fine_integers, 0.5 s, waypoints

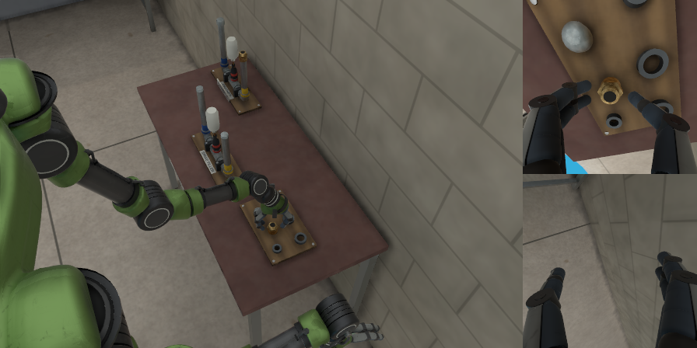R 582 -235 933, 55 -11 -83, 82 -13 56, 126, tips 0 -75 146, 12 74 147, -12 74 147. L 603 263 791, -4 2 -100, 90 -43 -5, 52, tips 0 35 145, 12 -34 147, -12 -34 147. Base. Camera 214 -511 2129, 26 58 -78, 90 -43 -1
58225,-23502,93316,20041,17088,5015,12610,0,-7486,14559,1151,7367,14673,-1151,7367,14673,60260,26287,79082,-26249,-16519,371,5173,0,3478,14523,1152,-3388,14657,-1152,-3422,14658,0,0,0

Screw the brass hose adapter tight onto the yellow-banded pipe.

58156,-23543,93281,20041,17084,5028,12610,0,-7483,14560,1152,7360,14675,-1151,7360,14675,60198,26230,76760,-26251,-16525,352,5206,0,3471,14528,1152,-3454,14620,-1152,-3419,14659,7,0,-1
